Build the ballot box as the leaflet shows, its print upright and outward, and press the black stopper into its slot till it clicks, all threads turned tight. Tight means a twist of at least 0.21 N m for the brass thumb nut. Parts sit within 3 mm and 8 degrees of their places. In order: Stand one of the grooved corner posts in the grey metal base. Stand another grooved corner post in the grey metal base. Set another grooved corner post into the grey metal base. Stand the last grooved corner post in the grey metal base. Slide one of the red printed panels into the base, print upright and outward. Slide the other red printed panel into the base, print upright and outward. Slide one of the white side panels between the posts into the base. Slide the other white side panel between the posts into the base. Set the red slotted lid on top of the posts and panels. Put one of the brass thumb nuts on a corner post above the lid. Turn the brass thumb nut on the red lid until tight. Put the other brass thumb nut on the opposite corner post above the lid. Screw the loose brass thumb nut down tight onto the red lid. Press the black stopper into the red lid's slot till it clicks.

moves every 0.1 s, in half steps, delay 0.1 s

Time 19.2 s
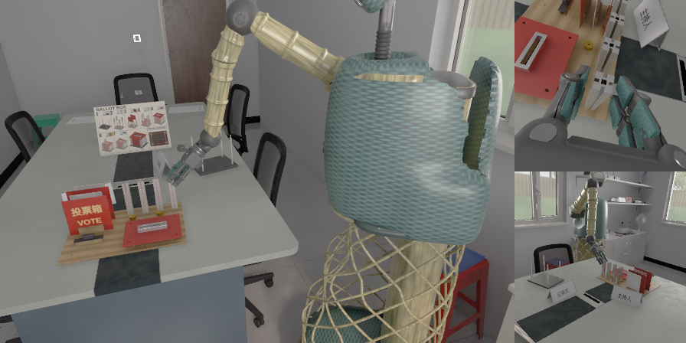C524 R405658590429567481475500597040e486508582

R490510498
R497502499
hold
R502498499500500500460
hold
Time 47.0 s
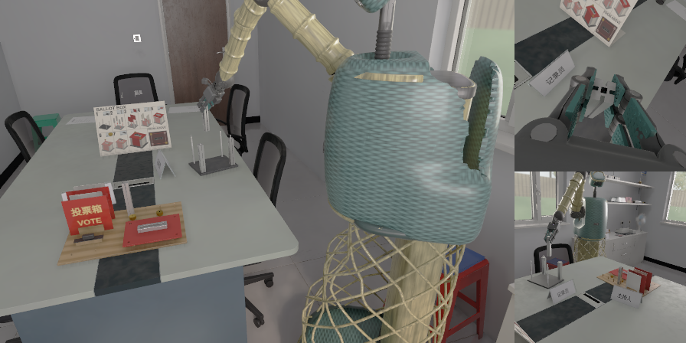C524 R432610705449566555574502567023e507486602

R549498610502528499500e486526533
R547500602502526499500e485530531
R537508578503520501500e481532524
R525522552501514502500e474534516
R511528526500508500500e473532505
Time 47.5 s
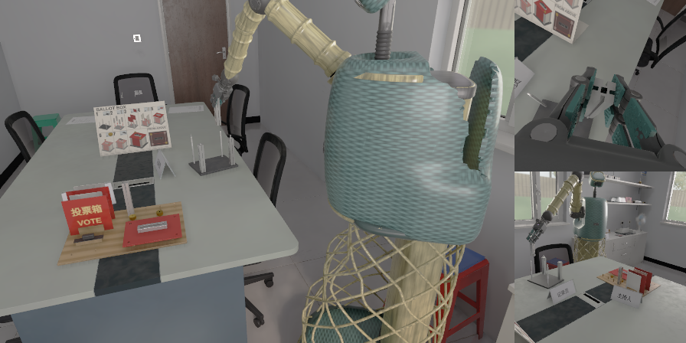C524 R443611728460566564586502551023e505491610

R503528505e478524501
R499514498e487514498
R500502496e495504498
R501498497e500500500
Re501500502
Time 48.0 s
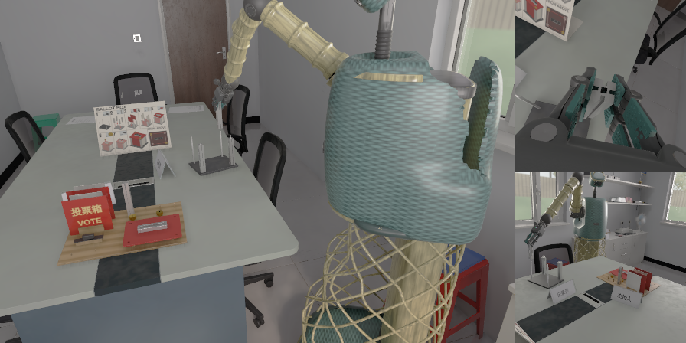C524 R443616730462566565587501549023e501496611

hold
hold
R501506497503500501500e492508498
R501514497e486516494
R499518498e484518495
